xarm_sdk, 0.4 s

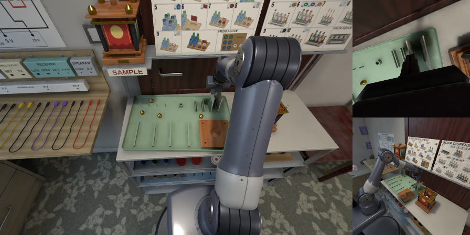R 628 -89 129, 34 -2 -94, -6 -100 0, 2. Base. Camera 17 149 691, 62 -4 -78, -6 -100 0
arm.set_servo_cartesian([628.4, -88.8, 128.9, 179.9, -20.0, -3.4])
arm.set_gripper_position(15)
base.move(0.0, 0.0, 0.0)

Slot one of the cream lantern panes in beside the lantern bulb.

arm.set_servo_cartesian([628.6, -88.5, 148.9, 179.9, -20.1, -3.4])
arm.set_gripper_position(0)
base.move(-0.1, -0.1, 0.0)
